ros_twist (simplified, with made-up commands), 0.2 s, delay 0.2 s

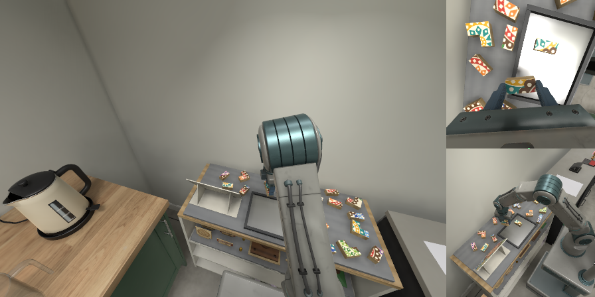R 542 97 924, 3 -11 -99, -96 -28 1, 58. Base. Camera 7 174 1555, 75 22 -62, 28 -96 0

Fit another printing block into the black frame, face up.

twist: {linear: {x: -0.026, y: -0.075, z: -0.094}, angular: {x: -0.05, y: -0.03, z: -0.40}}
gripper: {position: 0.048}
cmd_vel: {linear: {x: 0.000, y: 0.000}, angular: {z: 0.00}}
